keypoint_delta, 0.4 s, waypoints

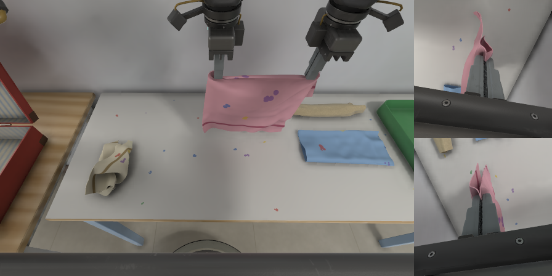R 250 303 402, -1 100 5, 0 5 -100, 2. L 27 303 404, 1 100 4, 1 -4 100, 2. Base. Head 0 55. Camera 567, 0 82 57, 100 0 0

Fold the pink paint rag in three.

R501500500501500504501501495 L500500500498500504498501495 B500500500
